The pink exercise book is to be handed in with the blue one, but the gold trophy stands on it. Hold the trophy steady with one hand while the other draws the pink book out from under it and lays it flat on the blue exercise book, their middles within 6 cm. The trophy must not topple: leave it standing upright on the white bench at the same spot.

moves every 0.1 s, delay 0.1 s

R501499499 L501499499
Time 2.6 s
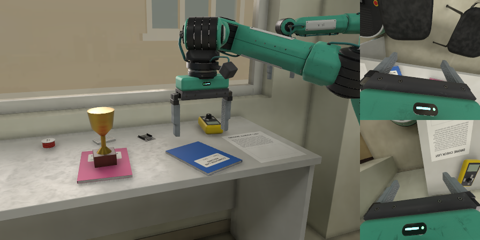C517 R611554581500600499405500468110e704495580 L509561417500600500405500468110e533505505

L498500502502500501500
L492503507504499502497
L483506515508499504500
L473509523513499506495
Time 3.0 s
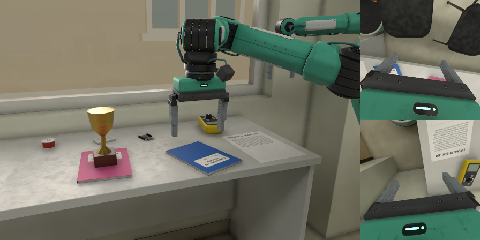C517 R611554581500600499405500468110e704495580 L505562420497600507406500467107e534504504

L466512529516498507500
L462513531517498507494
L461513532518498508500
L461512532519498508495
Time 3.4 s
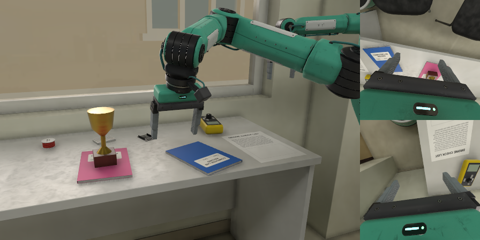C517 R611554581500600499405500468110e704495580 L491567432489596527406499465096e533499501

L461512532519498508500
L461511532518498509494
L461511531518498509500
L462511531518498508495
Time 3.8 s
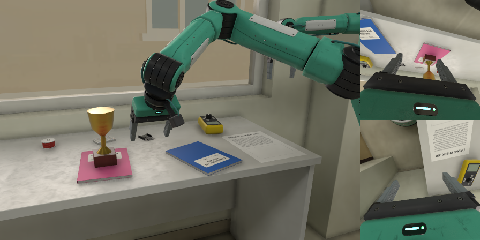C517 R611554581500600499405500468110e704495580 L474573446477583551408498462085e530494493

L462511531518497508500
L461511531518497508494
L461510531518498509500
L461510530518498509495
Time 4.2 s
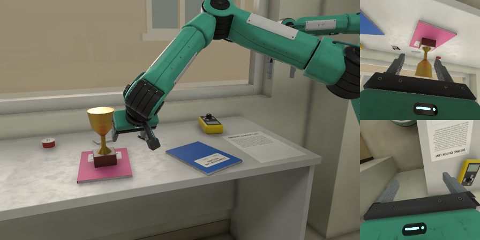C517 R611554581500600499405500468110e704495580 L455579461466561572409499458074e524495480

L464509529517498508500e487516477
L467509527515498507496
R502499500 L475508522511498505500
L485505514506498503500
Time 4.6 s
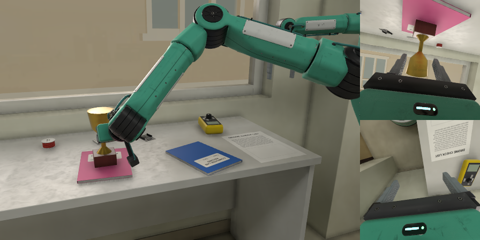C517 R611554581500600499405500468110e704495580 L442583472460542582410500456065e520499472

L493502507503499502500
hold
hold
hold
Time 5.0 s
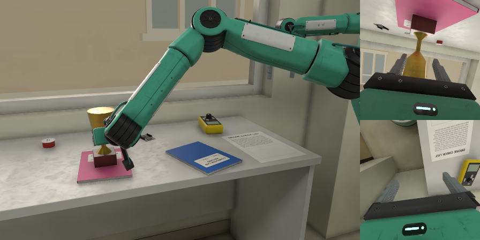C517 R611553581500600499405500468110e704495580 L439584475459537583411500455065e519502469

L501498500
hold
L502497500
hold
L502497499
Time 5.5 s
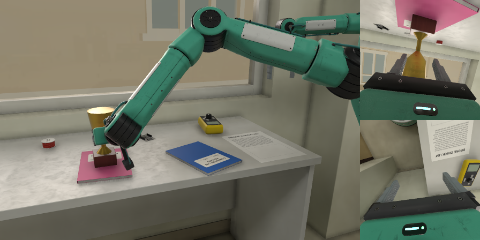C517 R611554581500600499405500468110e704495580 L439584475458537583411500455065e519502470

hold
hold
L501501503
L501504507
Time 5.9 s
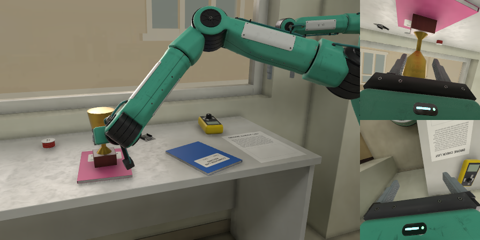C517 R611554581500600499405500468110e704495580 L439583475458537583411500455065e519502470

L499508513
L497510518
L494509520
L491508521
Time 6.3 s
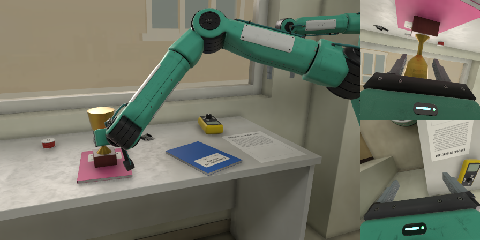C517 R611554581500600499405500468110e704495580 L438587481459537583411500455065e519503471

L490508521
L490508521
L491508520
L492507518
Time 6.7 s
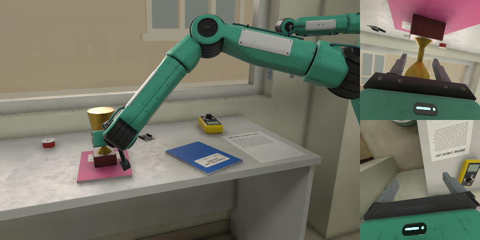C517 R611554581500600499405500468110e704495580 L434591490459537583411500455065e518507472

L494505513
L496503509
L499500504
hold
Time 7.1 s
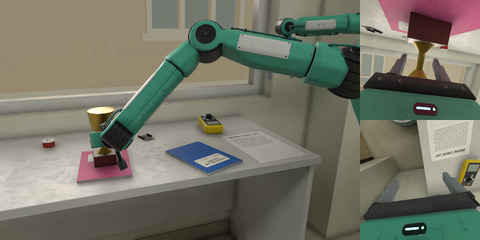C517 R611554581500600499405500468110e704495580 L430594496459537583411500455065e518511474

hold
hold
L501498500500500500460
L501498500500500500460
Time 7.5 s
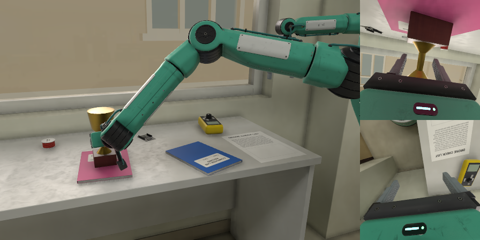C517 R611554581500600499405500468110e704495580 L430595497458537583411500455065e518511474

L501498499500500500460
L502499499500500500465
hold
hold
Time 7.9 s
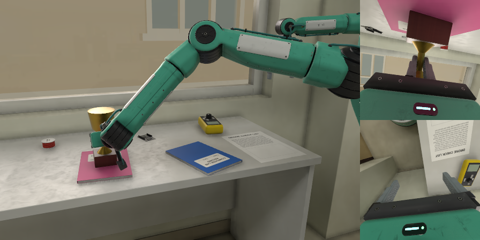C517 R611554581500600499405500468110e704495580 L430594497459537583411500455016e518511474

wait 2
R499500496501498501500 L501496499
R496500493502495503500 L502494500
R493500487503490505500 L506490501500501500500
R491500483503487507500 L514487503500503501500
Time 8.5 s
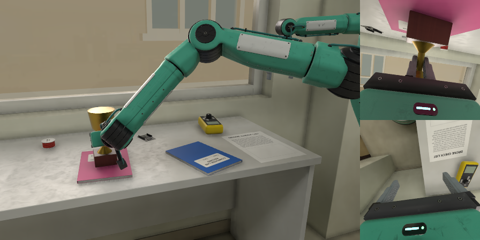C517 R608554579496600502408497460110e704495580 L431593497459538583410501456016e518509474

R489501480504485508500 L525489506500507501500
R487502480505484508500 L535493509500510500500
R486502479505484508500 L541496511500511500500
R486501479504484509500 L545497511501512500500
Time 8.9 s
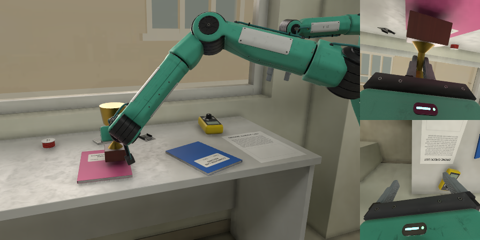C517 R603555571485599506419491443110e704496580 L442591500468538587406500465016e520505477

R487501479504484509500 L546497512501513500500e507495516
R487501478504484508500 L546498511500514499500e507496516
R486501478504483508500 L546499512500514499500
R486501478505483509500 L546498511501513500500
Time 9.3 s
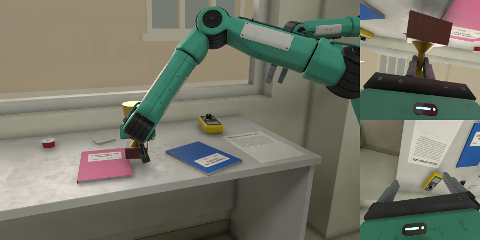C517 R597556562472596506436487424110e703498580 L461591505484538591401500483016e524501484

R487501478505484509500 L547498511501513500500
R488501478504484508500 L547497511500513500500
R487500478504484508500 L547498511500513500500
R487500478504484509500e495506500 L547498511500513500500
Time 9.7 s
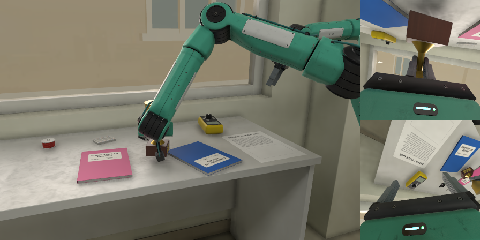C517 R590557553459591504459486410110e701501581 L480591510501538592400500501016e527497490

R487501477504484509500e492507499 L546498511501514500500
R487501477505484508500 L546498510501514500500
R487500477505484508500 L546498510500513499500
R488500477504484509500 L547498510500513499500
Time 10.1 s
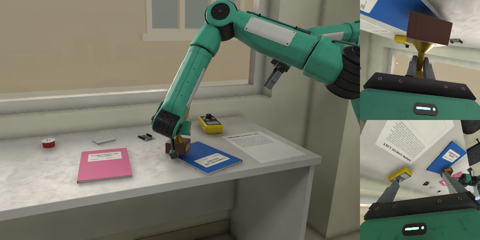C517 R584557544448585499483489402110e698503581 L499591514519538591402500520016e532495496

R488501477504483509500 L547498510500513500500
R488501477505484508500 L547498510500513500500
R488500477505485508500 L546498509500513500500
R489500479504486508500 L546498509501514500500
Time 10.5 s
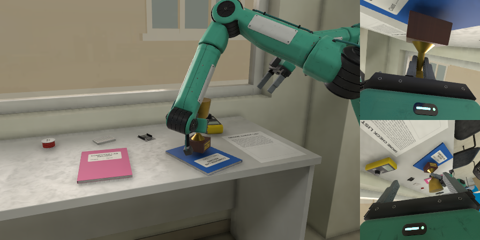C517 R577558533438578490511496401110e694509580 L521591519537538585408500540016e540492506

R492500484502489506500 L546498509501514499500
R496499489501493504500 L546498509500513499500
R499499495501496502500 L546499509500513500500e521500522
L546499509500513500500
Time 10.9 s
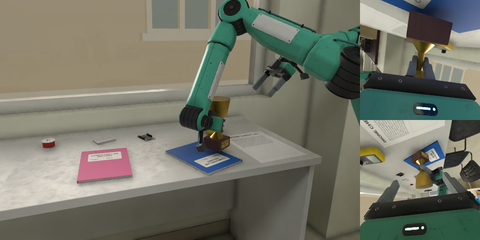C517 R575558528435574485522500403110e692512580 L538591523551538577416500555016e545491512

L546499509500513500500
L545499508500513500500
L543500507500512499500
L539501507500511500500
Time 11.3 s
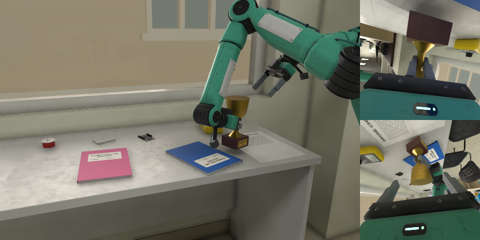C517 R575558528435574484523500403110e692512580 L559591527566538565430500571016e558490522

L529501505500508500500
L518500503500505500500
L508500500
R501499498 L503499499501501500500
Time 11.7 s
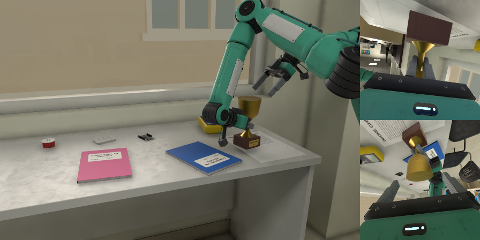C517 R575558528435574484523500403110e692512580 L568592529571538559436500577016e562490526

hold
hold
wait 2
R502498499
R503498499
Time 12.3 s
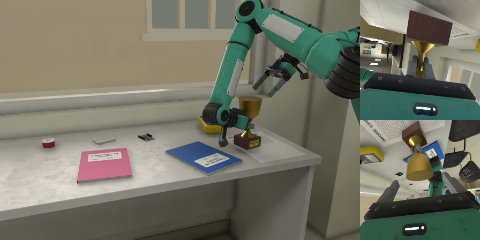C517 R575558528435574485523500403110e692512580 L568592529571538559436500577016e562490526

hold
hold
hold
R499502498
R495506498
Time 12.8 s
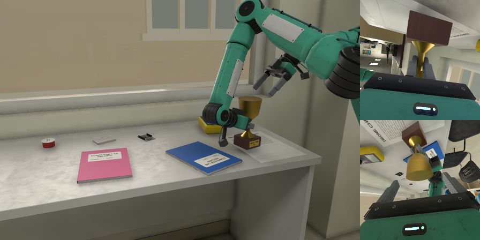C517 R575558528435574485523500403110e692512580 L568592529571538559436500577016e562490526

R490511497
R486516496
R484519496
R484519496
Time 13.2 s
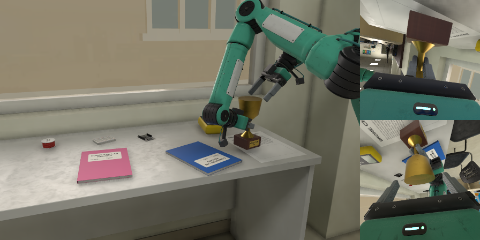C517 R569565527435574484523500403110e686516578 L568592529571538559436500577016e562490526

R484518496
R486517495
R489513497
R493508498
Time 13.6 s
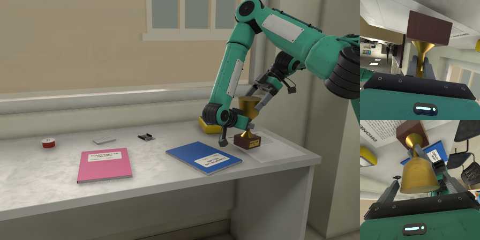C517 R562572525435574484523500403110e681520576 L568592529571538559436500577016e562490526

hold
R501500499
hold
R501499499500501500460
R501499499500501500460
